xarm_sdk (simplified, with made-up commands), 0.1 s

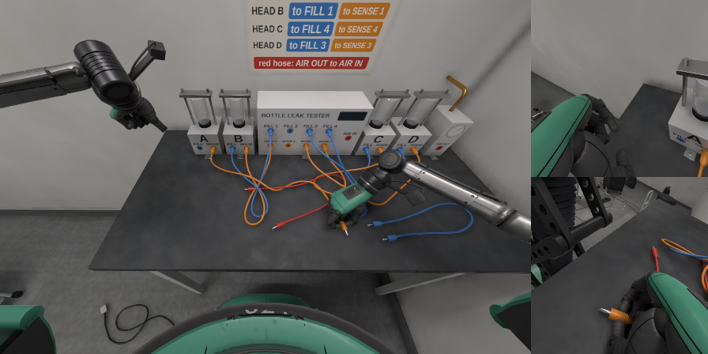R 330 -220 845, -29 -5 -96, -18 98 0, 1, tips 18 34 105, 19 57 107, 7 44 72, -10 40 65, -21 39 58. L 531 298 1048, 21 -16 -96, -58 -82 1, 14, tips 17 -27 106, 17 -67 107, 7 -44 74, -10 -40 66, -21 -39 60. Base. Head 0 47. Camera 109 0 1351, 63 0 -78, 0 -100 0
right.set_servo_cartesian([329.5, -219.7, 844.8, -179.8, -17.1, -170.0])
right.set_gripper_position(13)
right.move_thumb(17.8, 33.9, 105.3)
right.move_index(18.5, 56.8, 106.8)
right.move_middle(6.6, 44.0, 72.3)
right.move_ring(-9.8, 40.1, 64.5)
right.move_little(-21.3, 39.2, 58.3)
left.set_servo_cartesian([531.2, 298.0, 1047.6, 179.7, -15.3, -35.1])
left.set_gripper_position(120)
left.move_thumb(17.2, -26.7, 106.3)
left.move_index(17.3, -67.0, 107.4)
left.move_middle(6.6, -43.6, 74.4)
left.move_ring(-9.5, -40.4, 66.0)
left.move_little(-20.9, -38.8, 59.5)
base.move(0.0, 0.0, 0.0)
head.move(0.1, 47.0)

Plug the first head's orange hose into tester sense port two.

right.set_servo_cartesian([329.5, -220.3, 843.5, -179.8, -17.1, -170.0])
right.set_gripper_position(0)
right.move_thumb(20.8, 56.5, 91.4)
right.move_index(23.6, 35.9, 92.3)
right.move_middle(6.6, 43.9, 69.5)
right.move_ring(-9.8, 40.1, 61.6)
right.move_little(-20.5, 40.1, 55.9)
left.set_servo_cartesian([531.4, 297.8, 1047.7, 179.7, -15.3, -35.1])
left.set_gripper_position(124)
left.move_index(17.3, -67.2, 107.4)
left.move_middle(6.6, -43.6, 74.5)
left.move_ring(-9.6, -40.5, 65.7)
left.move_little(-21.5, -38.9, 59.5)
base.move(0.0, -0.1, 0.0)
